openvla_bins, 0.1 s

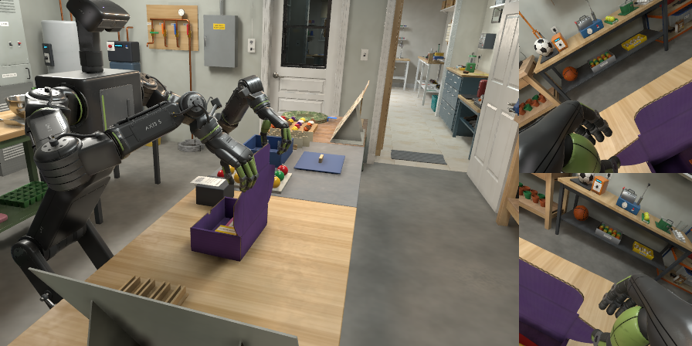R -51 21 998, 4 85 53, 94 14 -30, 29, tips 15 25 125, 21 69 126, 4 69 125, -12 69 122, -27 71 109. L 45 -76 1272, -9 98 15, -95 -13 30, 29, tips 15 -25 124, 21 -69 126, 4 -69 125, -12 -69 122, -27 -71 109. Base. Camera 617, 3 -94 -34

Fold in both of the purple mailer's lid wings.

127 136 131 128 128 128 46 128 128 128 128 128 128 128 128 128 128 127 128 128 127 128 127 136 130 128 128 128 52 128 128 128 128 128 128 128 128 128 128 129 128 128 129 128 128 128 128
